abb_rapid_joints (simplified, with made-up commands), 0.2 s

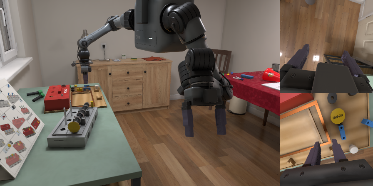R joints 90 99 -120 98 -60 -4 -71, 263 -604 95, 0 1 -100, -34 -94 -1, 33. L joints -25 18 41 134 46 -108 9, 221 595 227, 16 41 -90, 98 -19 9, 94. Torso joints 576. Base. Camera 634 980 511, -45 -84 -31, -88 47 1
T_ROB_R: MoveAbsJ [90.2,98.5,-119.9,98.5,-60.5,-3.9,-71.4], v10, fine, tool0;
T_ROB_R: g_MoveTo 33.4;
T_ROB_L: MoveAbsJ [-25.5,17.7,40.9,134.1,46.5,-107.7,8.8], v10, fine, tool0;
T_ROB_L: g_MoveTo 94.0;
Set_torso [575.9];
Set_base [0.0,0.0,0.0];

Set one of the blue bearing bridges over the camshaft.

T_ROB_R: MoveAbsJ [87.3,98.2,-120.1,91.1,-56.8,-0.1,-84.5], v300, fine, tool0;
T_ROB_L: MoveAbsJ [-25.5,17.8,40.9,134.1,46.5,-107.7,8.9], v10, fine, tool0;
Set_base [0.0,-0.1,0.0];
